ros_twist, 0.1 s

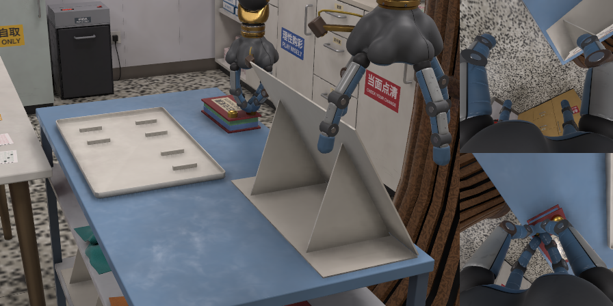R 369 -319 61, 1 1 -100, 18 -98 0, 6, tips 0 -12 175, 14 -6 176, 10 14 176, -12 14 175. L 612 452 298, 0 0 -100, 0 -100 0, 195, tips 0 110 179, 110 0 179, 0 -110 179, -110 0 179. Base. Camera 1330 1233 689, -46 -80 -38, -87 50 1

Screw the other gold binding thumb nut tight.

right_twist: {linear: {x: 0.006, y: -0.004, z: 0.060}, angular: {x: -0.03, y: -0.01, z: 0.85}}
right_gripper: {position: 0.020}
right_thumb: {thumb_x: 0.000, thumb_y: -0.100, thumb_z: 0.031}
right_index: {index_x: 0.118, index_y: 0.006, index_z: 0.050}
right_middle: {middle_x: -0.007, middle_y: 0.121, middle_z: 0.052}
right_ring: {ring_x: -0.128, ring_y: -0.004, ring_z: 0.053}
left_twist: {linear: {x: 0.006, y: -0.005, z: -0.002}, angular: {x: 0.00, y: 0.00, z: 0.00}}
left_gripper: {position: 0.195}
left_thumb: {thumb_x: 0.000, thumb_y: 0.000, thumb_z: 0.000}
left_index: {index_x: 0.000, index_y: 0.000, index_z: 0.000}
left_middle: {middle_x: 0.000, middle_y: 0.000, middle_z: 0.000}
left_ring: {ring_x: 0.000, ring_y: 0.000, ring_z: 0.000}
cmd_vel: {linear: {x: 0.000, y: 0.000}, angular: {z: 0.00}}
